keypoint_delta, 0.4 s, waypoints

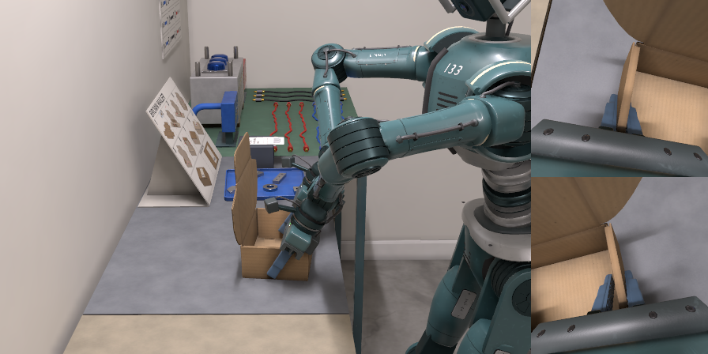R 36 694 1592, -55 83 6, 14 3 99, 19. L 7 705 1389, -51 86 7, 13 0 99, 9. Base. Camera 727, -1 34 94, 100 2 0

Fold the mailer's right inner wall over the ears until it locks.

R497505502503501515500500491 L501503499496497492498497510 B500500500
